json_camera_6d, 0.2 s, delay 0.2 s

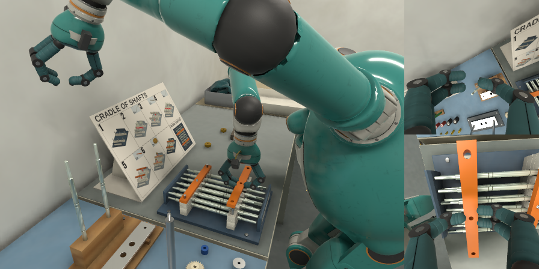R 109 150 767, -2 90 43, -93 -18 33, 16, tips 0 -18 129, 12 16 130, -12 16 130. L -283 -105 540, -51 72 46, 71 5 70, 19, tips 0 18 129, 12 -17 131, -12 -17 130. Base. Camera 554, 1 -90 -43
{"right": {"position": [0.109, 0.150, 0.767], "rotation": [-0.379, 0.395, -0.837, -0.925, -0.183, 0.332], "gripper": 0.016, "thumb": [0.000, -0.018, 0.129], "index": [0.012, 0.016, 0.130], "middle": [-0.012, 0.016, 0.130]}, "left": {"position": [-0.283, -0.105, 0.540], "rotation": [-0.484, -0.689, 0.539, 0.709, 0.053, 0.703], "gripper": 0.019, "thumb": [0.000, 0.018, 0.129], "index": [0.012, -0.017, 0.131], "middle": [-0.012, -0.017, 0.130]}, "base": [0.000, 0.000, 0.000]}

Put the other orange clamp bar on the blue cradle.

{"right": {"position": [0.111, 0.151, 0.769], "rotation": [-0.378, 0.401, -0.834, -0.925, -0.134, 0.355], "gripper": 0.002, "thumb": [0.000, 0.000, 0.118], "index": [0.012, 0.000, 0.121], "middle": [-0.012, 0.000, 0.122]}, "left": {"position": [-0.283, -0.105, 0.540], "rotation": [-0.484, -0.689, 0.539, 0.709, 0.052, 0.703], "gripper": 0.019, "thumb": [0.000, 0.019, 0.129], "index": [0.012, -0.018, 0.131], "middle": [-0.012, -0.017, 0.130]}, "base": [0.000, 0.000, 0.000]}
